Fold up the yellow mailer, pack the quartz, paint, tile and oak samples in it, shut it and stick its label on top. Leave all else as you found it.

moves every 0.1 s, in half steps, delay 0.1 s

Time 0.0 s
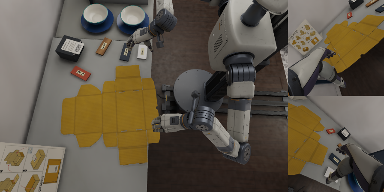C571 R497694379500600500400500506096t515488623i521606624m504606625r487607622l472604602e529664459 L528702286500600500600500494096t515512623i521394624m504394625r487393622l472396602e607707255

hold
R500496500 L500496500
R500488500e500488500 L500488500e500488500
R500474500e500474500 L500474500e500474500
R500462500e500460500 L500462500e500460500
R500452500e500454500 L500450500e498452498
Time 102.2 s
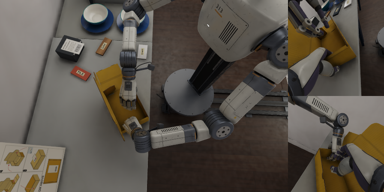C571 R490708310508596473485475405028t515525625i521568625m504568625r488569622l472570609e489677428 L490733286502600496551496414005t515458623i521440623m504437623r487436622l473436609e578681280

R526494473507562505500t500505500i500495500m500495500r500495500l500495500 L502520500l499500500
R527500467502560510500t500505500i500495500m500495500r500495500l500495500
R530506454495562519500t500505500i500495500m500495500r500495500l500495500 Lm500498500
R535510445492562524500t500505500i500495500m500495500r500495500l500495500
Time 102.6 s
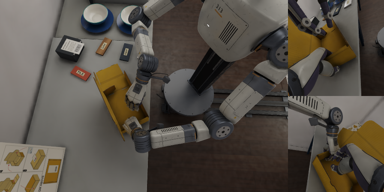C571 R495706306495597476448477418016t515531625i521562625m504562625r488563622l472564609e497687417 L490732286502600496551496414005t515459623i521440623m504437624r487437622l473436609e578681280

R531508446492554524500t500505500i500495500m500495500r500495500l500495500 Lt501489496l500501500
R524510453493538519500t500505500i500495500m500494500r500495500l500495500
R516516465498520513500t500505500i500494500m500494500r500495500l500495500e532506452 Lt502490496i500502500m500500501
R510520476t500505500i500494500m500495500r500495500l500496500e515500473
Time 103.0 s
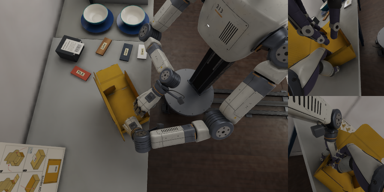C571 R501707296473593477427464442004t515537625i521556626m504556626r488556622l472557609e510694400 L490732286502600496551496414006t515458623i521440623m504435623r487436622l472436609e578681280

R503522483t500504500i500497500m500499500r500496500l500497500e506500487
R502520487500500500500t500506498i500496498m501497499
Rt501509497i500494498m501497499
Rt501506498i500497499m500498499
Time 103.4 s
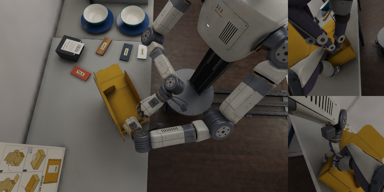C571 R502710293470593478426462445000t515540625i521550626m504551625r488551622l472553609e512694396 L490732286502600496551496414006t515459623i521440623m504436624r487437622l473436609e578682280

Rt501504499i500499500
hold
Rt501505499
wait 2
R498502498
Rt500503499
Li500501500l501500500
R498502498
hold
Rt501504499
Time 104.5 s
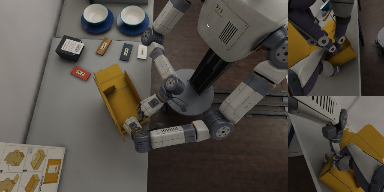C571 R503710293470593478426462445000t515541625i521551626m504550625r488551622l472553609e513695396 L490732286502600496551496414006t515459623i521440623m504436624r487437622l474436609e578682280

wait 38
R498508498
R498516498
R496520499
R496522499
R496526501t501506498i499495498
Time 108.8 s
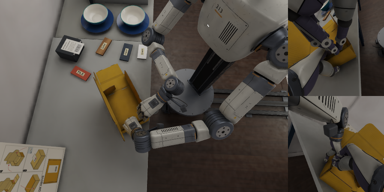C571 R503712293470592477426462445000t515542625i522552626m504550625r488551622l472553609e513695396 L490732286502600496551496414006t515459623i521440623m504436624r487437622l474436609e578682280

R494534501t502514494i499491496m501496498
R492538501t503523489i498483493m501493497
R490542502t504528484i498479490m501490495
R492542501t504527485i496478490
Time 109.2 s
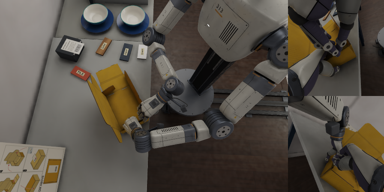C571 R503714293469592476426461445000t515549622i523554626m504550625r488551622l472553609e514696397 L490732286501600496551496414006t515459623i521440623m504436624r487436622l473436610e578682280

R492544503
hold
Rt504518489i496479490m501491496
Rt504514492i496480491
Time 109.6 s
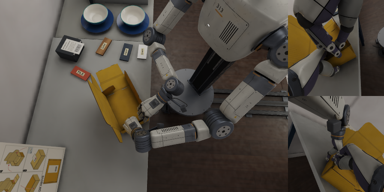C571 R503715293469592476426460445000t515557619i523554627m504551625r488551622l472553609e514696398 L490732286501600496551496414006t515459623i521440623m504436624r487436622l473436610e578682280

Rt504515490i496479490
Rt504516490 Ll499501500
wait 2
R494516501t504512492i497481491m501493496r500501500l500501500 Lt502481492i500506499m500502499r500503499
R496500501t503498500i498492496m500501499r500506500l500505500 Lt504471486i500511497m500505499r501504499
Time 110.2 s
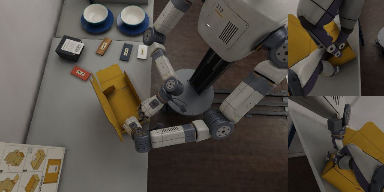C571 R503716293469592476427460445000t514558618i522553626m504550625r488551622l472553609e514696398 L490732286501600496551496414006t515459623i521440623m504436624r487436622l473436610e578682280

R498484502504500497500t501480505i499505499m500509500r500509500l500507500e491490496 Lt504471485m500505498
R502468502t500479507i498505500m500508501r500506500l500506500 Lt503478489i499509497m500503499
R501462506t501473507i499511500m500511501r500509500l500508500 L504518501t501493497i499503499m500501500r500501500
R497468509500500498500m500512502l500508500 L502514502t500502500i500499500m500498500r499499500l500499500
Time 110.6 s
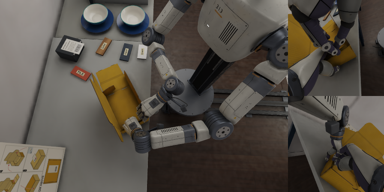C571 R503712293469592477426462444000t514555617i522555625m504552623r488558622l473559609e513695397 L490732286502600496551496414004t515458623i521439623m504437623r488436622l473436610e578681280

R489476518497502496500 L502508500t500503500i500497500m500496500r499496500l500497500
R483478529493502495500t500492501i500503500m501505501r500503500l500504500 L502500500t500505500i500494501m500494500r500494500l500494500
R476480549493502493500t500485500i500514500m500515500r500512500l500513500 L502496500t500521501i500482502m500484502r500489500l500487500
R465482567493504493500t500480500i500520500m500518500r500518500l500516500e474502570 L502496502i500479502
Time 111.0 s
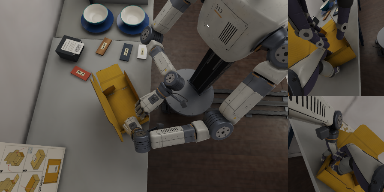C571 R502707297471593475425462446020t515529624i521565625m504564625r488565622l473567609e511695399 L490732286502600496551495414011t515461623i521437623m504434623r487433622l473433610e578681280

R451484590491504494500m500516500r500516500e466500595 L500496502i500481501m500494501
R438486609489504494500r500509500l501506500e467496620 L498496502i500491500m500502500
R434492620491504494500l500504500e472490637 L498482502502502502500i500502500
R436492617491504496500l500504500e478478636 L498460502505506503500t500497500i500507500m500504500r501504500l499503500
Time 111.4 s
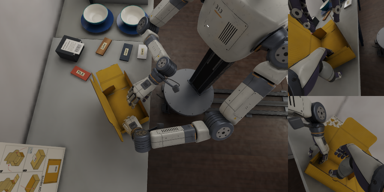C571 R493703313475592470422462450058t515510624i521584625m504583625r488584622l473583609e506695417 L491732286503600496551495414047t515481624i521415625m504423625r487424622l473422610e578682280

R449496601493504495500 L502422502509508506500i500513500m500504500
R464500580495502497500l500501500 L505394503514506508500t501493499i500502500m500501500r500501500l500502500
R468504569495502497500 L512400508520496509500t500497500i500503500m500503500r500505500l500503500
R468506569495502497500 L515432518523484506500t500498501i500504501m500504501l500504500
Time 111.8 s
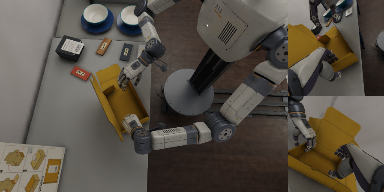C571 R483702333477591466420462454060t515509624i521584625m504584625r488584622l473587609e503691441 L491718287499600501548502412036t515477624i521425625m504427625r488427622l472425610e579679277

R469508566495502497500e501466583 L519468535525458502500t500499501i500504500e558538496
R474508560496502499500 L517486552524436498500t500498500i500505500m500503500l500503500
R478508549496502499500 L519500560524422496500t500495499i500504499m500502499
R483508542 L517500560523418494500t501484495i500510498m500505498
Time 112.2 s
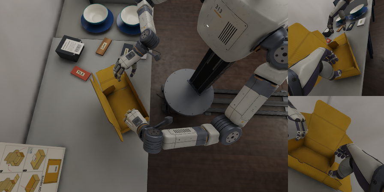C571 R477703346478590463419462456060t515509624i521584625m504584625r488584622l473587609e503685457 L494708293494599515567515428030t515475624i521428625m504431626r488432622l472429610e588685275

R486508535498500498500 L515500560523418494500t500498500i500501500m500501500
R486506533498500498500 L513500561521418492500t501492498i500504499m500503499e554558551
R486508533 L513502563519418493500t499509502i500498501m500498501e539560570
R487506531498502498500 L513500559517422493500t500502502i500502501m500503501r500506500l500505500e523556581
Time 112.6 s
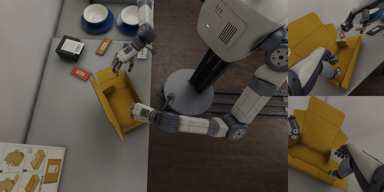C571 R474705353479590461418462457060t515509624i521584625m504584625r488584622l473587609e505680466 L497708305487596525595519477018t515467623i521434624m504434624r488432622l473430610e602696282

R490506524 L510504543513442494500t499502502m500503501
R493504518 L505514526509464496500t500498501i500504500m500505500r500506500l500506500
L499542508t500496500i500505500m500505500r500506500l500506499
R498502502 L498566502t500495500i500505500m500505500r500506500l500506500
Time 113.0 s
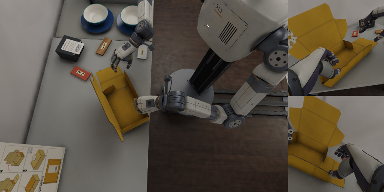C571 R472705358479589461418462458060t515509624i521584625m504584625r488584622l473587609e506677471 L498709314479594527597516518017t515469624i521436625m504438625r488438622l473435610e606705295

L500570500i500505500m500505500r500506500l500506500
L500556500t500496500i500505500m500505500r500506500l500505500
L500532500t500495500i500505500m500505500r500505500l500506500
Li500506500m500505500
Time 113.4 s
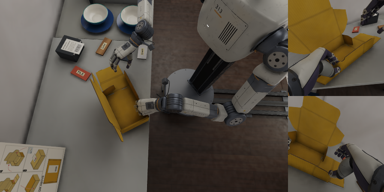C571 R472706359479590461417462458060t515509624i521584625m504584625r488584622l473587609e506676472 L498721315479594528597516520005t515464624i521442626m504444625r488445622l472443609e610707298

L500502500500498500500i500501500m500504500
Lt501488495i500507497m500502498r500503499l500503500
Lt503475488i499514493m500505496
L500502500t504467482i498519491m501507495
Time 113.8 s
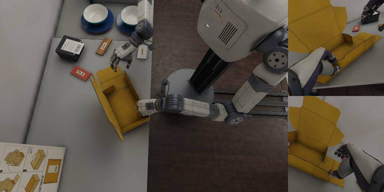C571 R472706359479590461417462458060t515509624i521584625m504584625r488584622l473587609e506676472 L498722314479594527596516521000t515461625i521444626m504448625r488449622l472447610e610707299

L500504500t503470484m501508496
L500506500i496520491
L500514500t500469484r501506497
L500522500t501470484m500509495r501508496l502503499
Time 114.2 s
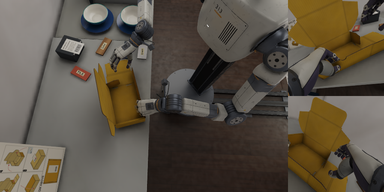C571 R472706359479590461417462458060t515509624i521584625m504584625r488584622l473587609e506676472 L498723315479594527596516521000t518459624i525446625m505448625r487448622l472448610e610707299

L502522498500500498500
L502522498t501470484i502516492
hold
hold
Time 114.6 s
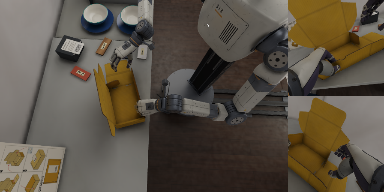C571 R472705359479589461418462458060t515509624i521584625m504584625r488584622l473587609e506676472 L498723315478594527596517520000t517458623i517447625m504448624r486449622l472449610e611707299

R543510511500510500500
R579524520500518500500e539538503 Lt500471485i503517493l501502499
R570564516500516498500 Lt502469484m500508496r502505498
R521592502500508500500
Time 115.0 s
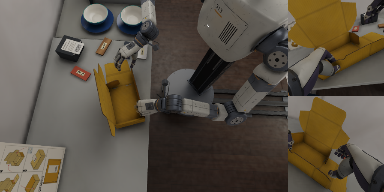C571 R480707361477589462415462463060t515509624i521584625m504584625r488585622l473587609e510680472 L498723315478594527597517520000t517458623i517447624m504447624r486449622l472449610e611707299

R461574487499502508500
R425526469499500514500
R417492436499502518500e474528436
R440488403501504516500e474546399
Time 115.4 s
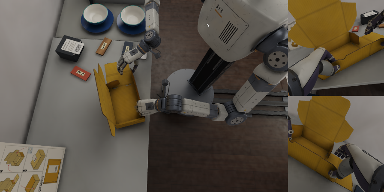C571 R476719359471588462416458466061t515509624i521584625m504584625r488585622l473587609e514686470 L498723315478594527597517520000t517458623i517446625m503447624r487448622l472449609e611707299

R487496384508506509500t501502500e485558373 Lt502471484i503519491m501510495
R531504389516506497500e499554368
R547508424516506489500t503503500e504536400
R542510460514504485500
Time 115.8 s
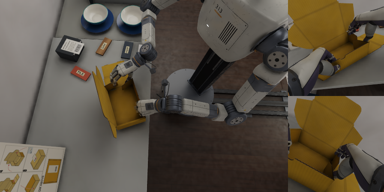C571 R471718340465588467418454467060t512509624i521584625m504584625r488585622l473587609e511695448 L498723314478594527596517520000t518457623i520445625m503447624r488449622l473450609e611707299

R523510490508502490500t503499500
R512508498503500493500t504496500
Rt504494500 Li499517492m502508496
R497504505498500498500t504493500
